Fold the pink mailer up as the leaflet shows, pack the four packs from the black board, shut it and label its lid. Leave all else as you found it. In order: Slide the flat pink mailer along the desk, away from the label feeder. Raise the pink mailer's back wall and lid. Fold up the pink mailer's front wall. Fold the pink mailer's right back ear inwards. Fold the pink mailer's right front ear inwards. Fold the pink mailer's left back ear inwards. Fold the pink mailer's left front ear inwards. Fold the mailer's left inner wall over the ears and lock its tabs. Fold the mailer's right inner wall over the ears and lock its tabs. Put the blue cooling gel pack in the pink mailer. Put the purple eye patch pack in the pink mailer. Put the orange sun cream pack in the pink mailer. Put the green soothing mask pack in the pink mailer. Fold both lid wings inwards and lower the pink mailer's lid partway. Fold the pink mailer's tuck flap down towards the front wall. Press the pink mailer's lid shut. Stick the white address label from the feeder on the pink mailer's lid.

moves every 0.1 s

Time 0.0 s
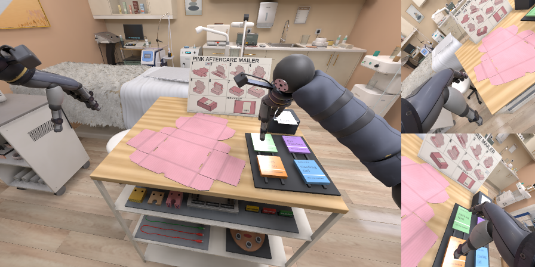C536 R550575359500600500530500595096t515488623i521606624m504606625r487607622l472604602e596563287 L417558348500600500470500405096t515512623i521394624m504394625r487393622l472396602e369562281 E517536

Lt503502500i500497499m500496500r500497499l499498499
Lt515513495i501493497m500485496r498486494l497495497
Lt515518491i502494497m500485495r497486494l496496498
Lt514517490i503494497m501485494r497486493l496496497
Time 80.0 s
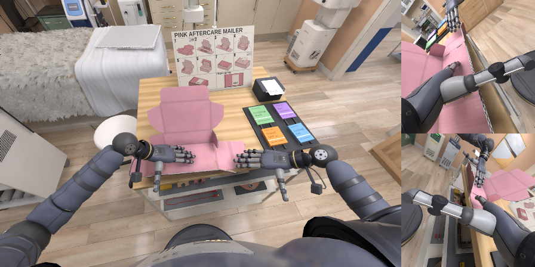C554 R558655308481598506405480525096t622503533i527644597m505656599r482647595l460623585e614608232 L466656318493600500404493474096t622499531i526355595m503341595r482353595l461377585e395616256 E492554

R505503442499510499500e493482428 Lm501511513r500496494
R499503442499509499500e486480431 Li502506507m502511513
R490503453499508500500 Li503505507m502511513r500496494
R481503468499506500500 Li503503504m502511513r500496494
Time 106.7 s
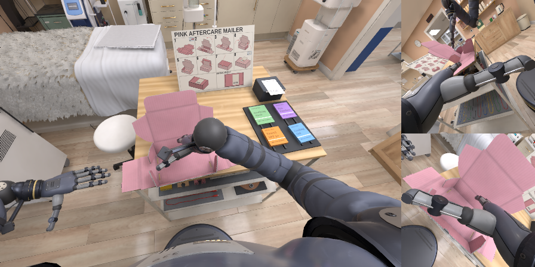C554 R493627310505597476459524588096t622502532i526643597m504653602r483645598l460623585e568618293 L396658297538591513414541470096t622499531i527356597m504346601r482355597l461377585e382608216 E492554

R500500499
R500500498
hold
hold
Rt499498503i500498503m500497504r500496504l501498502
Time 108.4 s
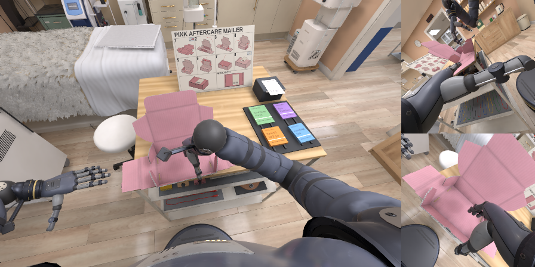C554 R494628308505596473463527589090t515496624i521600625m504603625r488603622l472602603e569618293 L396658297538591513414541470096t622499531i527356597m504346601r482355597l461377585e382608216 E492554

R506515492496510498500t500506500i500494500m500495500r500495500l500498501e510496501
R505515494496508499500t500506500i500495500m500495500r500495500l500497501e510496501
R503515496497506499500t500505500i500496500m500495500r500495500e509498500
R501513498t500506500i500495500m500495500r500495500l500501500e507498500
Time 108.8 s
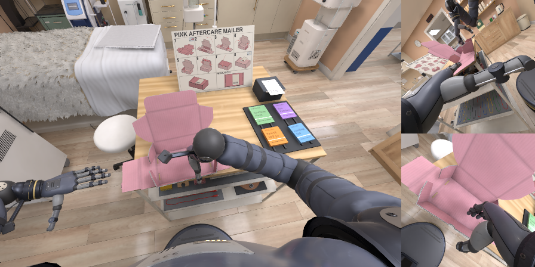C554 R495635305503595468475532591076t515504624i521593625m504596625r488597622l472599605e573616293 L396658297538591513414541470096t622499531i527356597m504346601r482355597l461377585e382608216 E492554

R501513500499502500500t500506500i500495500m500495500r500495500l501497502e508497501
R501513501t500505500i500495500m500495500r500495500l501489504e507498500
R500512501t500505500i500495500m500495500r500495500l500498501
R500512501t500504500i500495500m500495500r500495500l500498501
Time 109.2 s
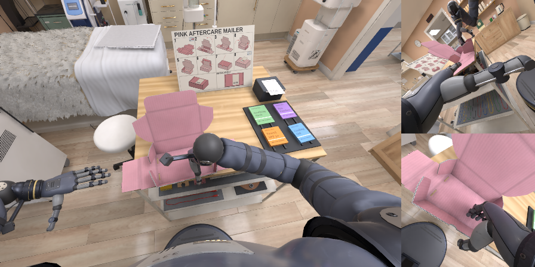C554 R496640305503594467477533591063t515510624i521586625m504590625r488590622l472592608e575616293 L396658297538591513414541470096t622499531i527356597m504346601r482355597l461377585e382608216 E492554

R500512500t500504500i500495500m500495500r500495500l500493501
R500509500t500503500i500495500m500495500r499495500l501492502
R500505501t500503500i500495500m500495500r499495500
Rt500503500i500495500m500495500r500495500l500494500
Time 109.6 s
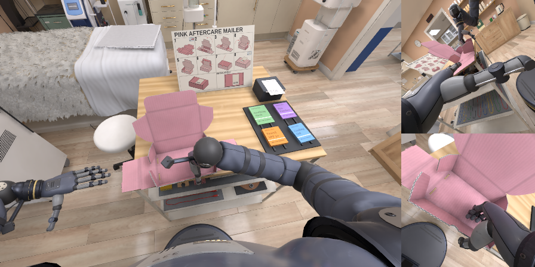C554 R496644306503594467477533591052t515514624i521580625m504584625r487584622l473587609e577617291 L396658297538591513414541470096t622499531i527356597m504346601r482355597l461377585e382608216 E492554

R500501501t500503500i500495500m500495500r500495500
Rt500503500i500495500m500495500r500495500l500495500
R500501500t500503500i500495500m499495500r500495500l500495500
Rt500503500i500495500m499495500r500495500l500495500
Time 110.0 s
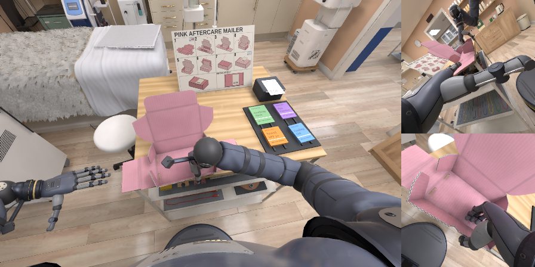C554 R495645306503594467477533591044t515517624i521574625m504578625r487578622l473580609e577617291 L396658297538591513414541470096t622499531i527356597m504346601r482355597l461377585e382608216 E492554

R500501500t500504500i500495500m500495500r500495500l500495500
R500501501t500499500i500495500m500495500r500495500l500495500
Ri500495500m500495500r500495500l500495500
R499501501i500495500m500495500r500495500l500495500
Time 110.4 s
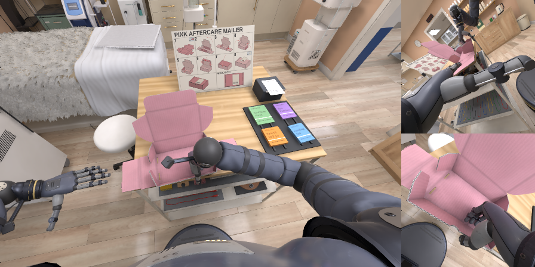C554 R495645306503594467477533591036t515519624i521568625m504572625r487572622l473573609e577617291 L396658297538591513414541470096t622499531i527356597m504346601r482355597l461377585e382608216 E492554

Ri500495500m500495500r500495500l500495500
Ri500494500m500495500r500495500l500495500
R500501501i500494500m500495500r500495500l500495500
Ri500494500m500495500r500495500l500495500
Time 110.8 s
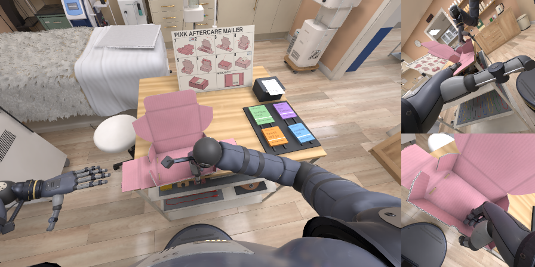C554 R495645306503594467477533591031t515517624i521561626m504565625r487565622l472567609e576617291 L396658297538591513414541470096t622499531i527356597m504346601r482355597l461377585e382608216 E492554

R500501501i500494500m500495500r500495500l500495500
R500501501i500494500m500495500r500495500l500495500
Ri500494500m500495500r500495500l500495500
R500501500i500499499m500495500r500495500l500495500
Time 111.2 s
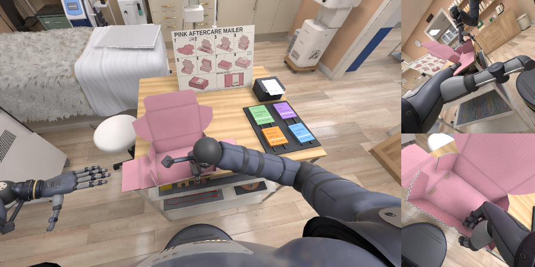C554 R495646307503594467477533592026t515516624i521555626m504559625r487559622l472560609e577617291 L396658297538591513414541470096t622499531i527356597m504346601r482355597l461377585e382608216 E492554

R500502500m500495500r500495500l500495500
Rm500495500r500495500l500495500
R500502500t500513499i499493499m500498499r500493500l501493500
R500503500i499493499
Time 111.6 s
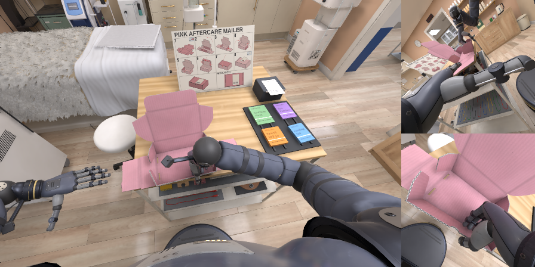C554 R495646307503594467477533592024t515515624i521554625m504555626r487553622l472554609e576617291 L396658297538591513414541470096t622499531i527356597m504346601r482355597l461377585e382608216 E492554

hold
R501504499t501509499i500493498r501496498
Rt501510499i500491497m500497500r501496498l500499500
Rt501510498i499490496m500496499
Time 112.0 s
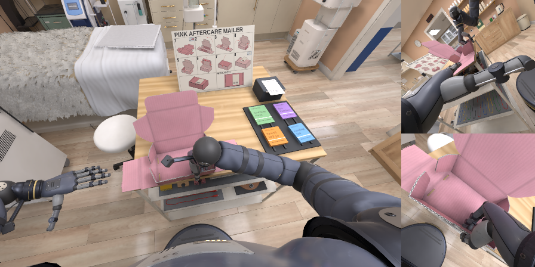C554 R495646308503594467476532592009t516526624i521548625m504553625r488548621l473549609e577617291 L396658297538591513414541470096t622499531i527356597m504346601r482355597l461377585e382608216 E492554

Rt500510498i499491496m500495499r500499500
Rt500510498i499492496m501495499
Rt500510498
Rt500510498i499492497
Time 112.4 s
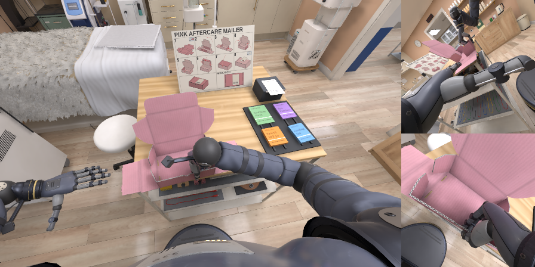C554 R495647307503594467477533592001t515531623i521546624m505547624r488547621l473549609e577617291 L396658297538591513414541470096t622499531i527356597m504346601r482355597l461377585e382608216 E492554

Rt501512497i498490496m500497499r500499500
Rt501513496
Rt501515496i498489495m500495498r500498499
Rt501516495i500489495
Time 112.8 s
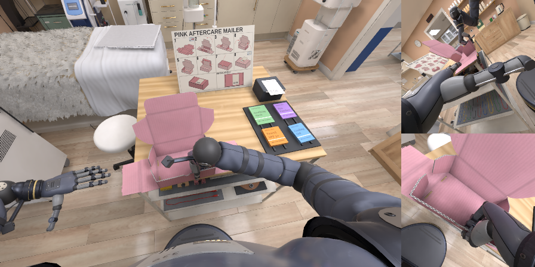C554 R495646307503594467477533592000t515531623i519545624m504547624r488546621l473549609e577617291 L396658297538591513414541470096t622499531i527356597m504346601r482355597l461377585e382608216 E492554

Rt502518495m500495498
Rt502519494i499489495
L501500502
R500500501t502521493i499488494m501494497r501498499 L506497520498500501500
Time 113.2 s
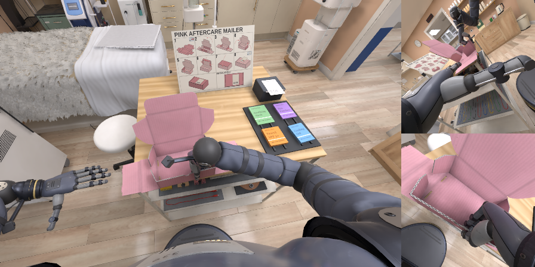C554 R495646307503594467477533592000t515531624i522544624m504546624r487545621l473549609e577617291 L396658298538591513414540470096t622499531i527356597m504346601r482355597l461377585e382608216 E492554

R500500502500501500500t502522492 L512494544496500502500
R500500504500502500500 L515492559496500503500
R500501506500502500500t502524491i499486493m501493496 L516492562496500503500
R500500505500502500500 L517492561495499503500
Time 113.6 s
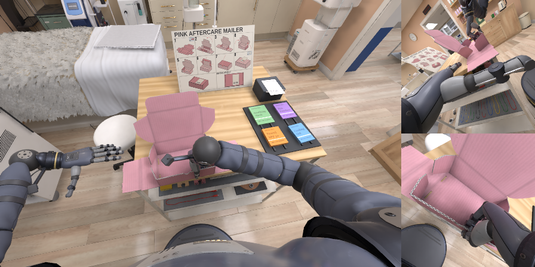C554 R495646309502595467479532592000t515532623i520545624m506546624r488545621l473549609e576617291 L403655322535594507412535468096t622499531i527356597m504346601r482355597l461377585e383611236 E492554

R500500504500502500500t503526490i499485492m500492495 L518492559496499503500
R499500504499502500500 L525493549497500502500
R499500504499502500500 L535496535
R500500504 L543500521500499499500
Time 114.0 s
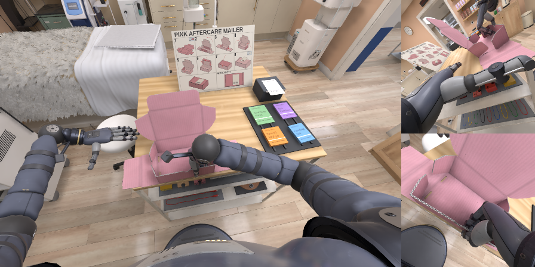C554 R495646310501594467481532593000t515532623i520544624m503545624r488545621l473549609e576617291 L413653339533594502411532466096t622499531i527356597m504346601r482355597l461377585e390611257 E492554

R501500503500502500500 L547501512501499498500
R501501502 L548501508502500498500
R500501502 L547500506502500497500
R500501502499501499500t503527489i498487493 L538496497501502497500
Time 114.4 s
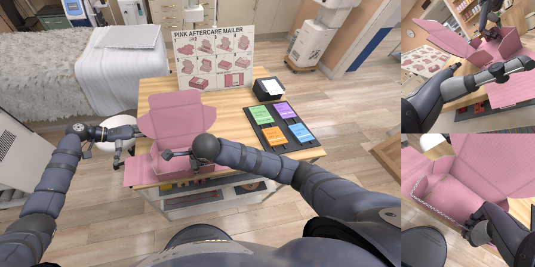C554 R495646312500595467482532593000t515532623i520544624m503545624r488545620l473549609e576617292 L436653343536593504413535467096t622499531i527356597m504346601r482355597l461377585e397616259 E492554

L525491486501505498500
L513491479501505498500
L507494478i500500499
Ri497487494m502491494 L504497485i501497496
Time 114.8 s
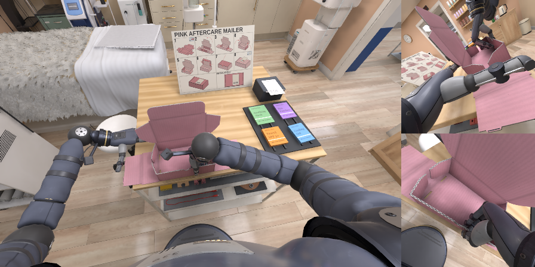C554 R495646312501594467483532593000t515532623i522545624m503546624r488545621l473549609e575617292 L441650336538592503412537472096t622499531i526357598m504346601r482355597l461377585e397618253 E492554

L501499494500501500500i502497495
Li503498496
Li504500499
Li504501502
